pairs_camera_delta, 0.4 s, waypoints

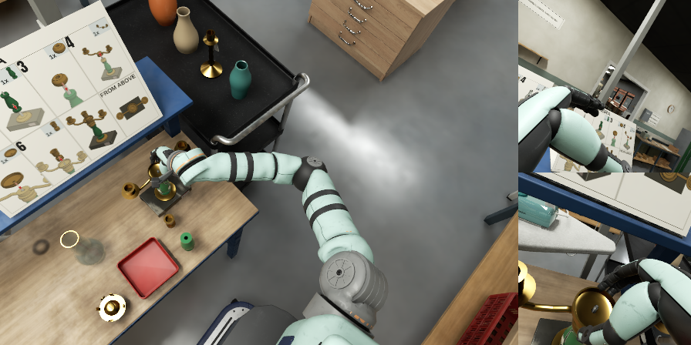R -274 -7 967, -43 49 76, -38 -86 34, 47, tips 13 8 104, 20 68 105, 5 68 105. L -398 247 414, 61 -66 44, 71 70 7, 81, tips 13 10 103, 18 -89 104, 3 -89 105. Base. Camera 1952, 11 -41 -91

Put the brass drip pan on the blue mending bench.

R: position x=+2 y=-9 z=-20 grip=-15 thumb thumb_x=+1 thumb_y=+11 thumb_z=-1 index index_x=-1 index_y=-7 index_z=-1 middle middle_x=+0 middle_y=-6 middle_z=-1 | L: position x=+0 y=+0 z=+0 | base forward=+0 left=+0 turn_left=+0.0
